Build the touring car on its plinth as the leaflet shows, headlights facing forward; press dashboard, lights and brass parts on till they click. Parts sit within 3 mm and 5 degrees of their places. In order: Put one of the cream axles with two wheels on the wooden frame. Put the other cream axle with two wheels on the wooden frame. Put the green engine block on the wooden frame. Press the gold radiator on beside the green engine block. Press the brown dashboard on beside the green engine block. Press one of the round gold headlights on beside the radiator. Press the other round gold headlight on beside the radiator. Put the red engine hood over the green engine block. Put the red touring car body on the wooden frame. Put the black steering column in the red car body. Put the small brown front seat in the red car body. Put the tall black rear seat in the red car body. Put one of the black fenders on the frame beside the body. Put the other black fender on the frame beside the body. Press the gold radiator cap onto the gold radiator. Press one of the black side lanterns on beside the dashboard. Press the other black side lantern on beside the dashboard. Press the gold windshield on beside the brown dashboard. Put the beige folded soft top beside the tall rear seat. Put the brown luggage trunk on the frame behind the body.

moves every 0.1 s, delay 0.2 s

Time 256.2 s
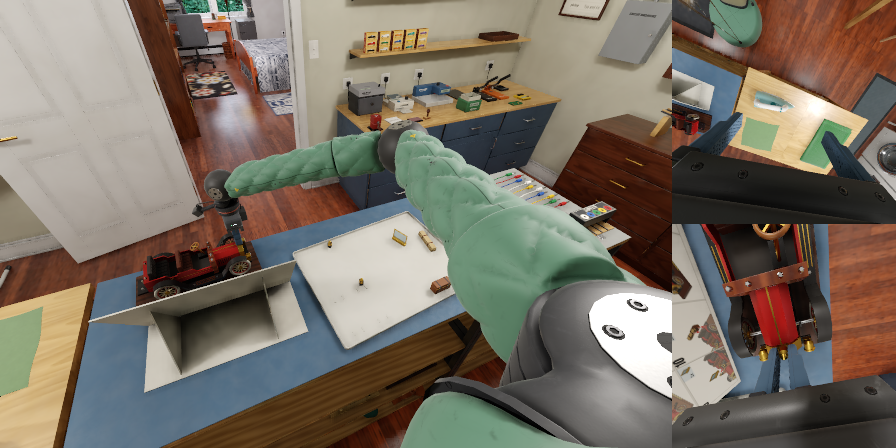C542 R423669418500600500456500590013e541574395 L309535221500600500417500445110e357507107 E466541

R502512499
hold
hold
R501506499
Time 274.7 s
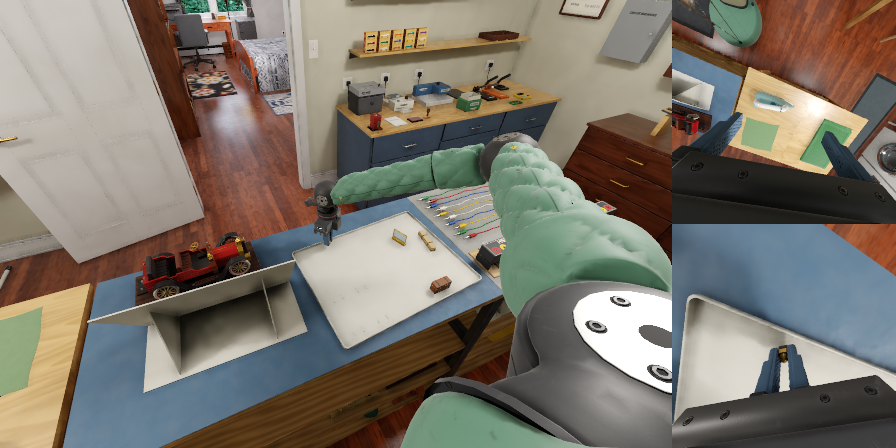C542 R494688437500600500545500589012e596577386 L309534221500600500417500445110e356506106 E466541

R437478503500511500500
R435481500500512500500
R437480497501512500500
R439480493501512500500
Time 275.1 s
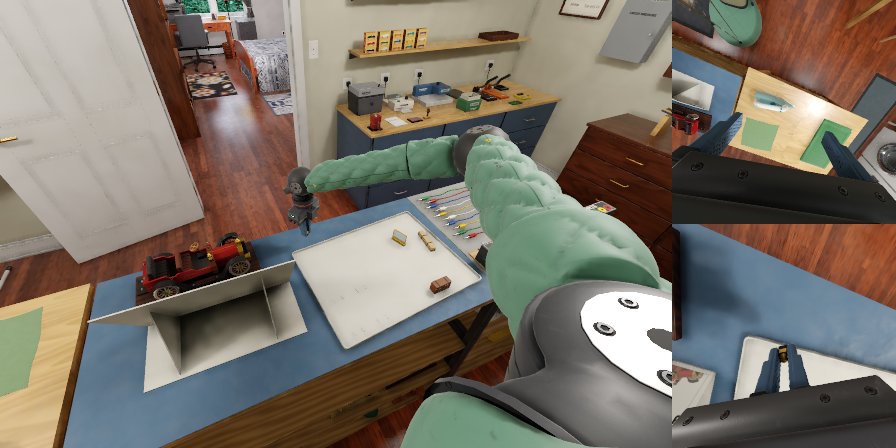C542 R472678438500600499557500582012e580575392 L308535222500600499417500445110e356506107 E466541

R439480489500512501500
R439480485500512501500e441499503
R437479482501512501500
R440480478501512500500
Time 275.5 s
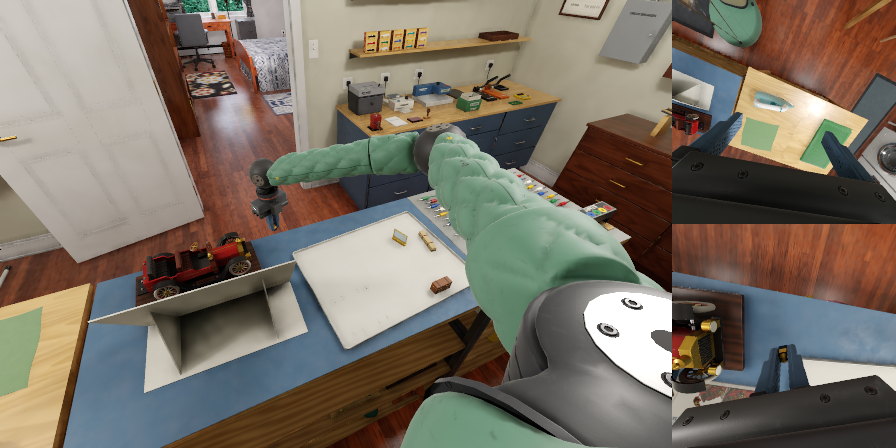C542 R446670436501600500571500571012e559576394 L309535221500600499417500445110e357506106 E466541

R442482474500512500500
R444482473500511500500
R450485474500510501500
R458493476500509501500
